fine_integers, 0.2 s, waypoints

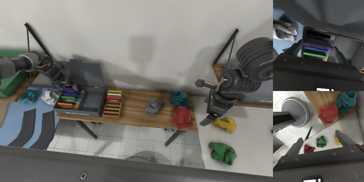R 380 -270 302, 0 0 -100, 94 -34 0, 110. L 573 530 110, 14 0 -99, 0 -100 0, 99. Base. Head 6 54. Camera 123 8 778, 58 6 -81, 10 -99 0
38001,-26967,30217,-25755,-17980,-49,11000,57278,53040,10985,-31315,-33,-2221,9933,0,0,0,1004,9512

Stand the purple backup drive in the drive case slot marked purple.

38003,-26984,30214,-25754,-17979,-51,11000,57294,53049,10462,-31309,-28,-2231,8800,0,0,-1,1005,9510
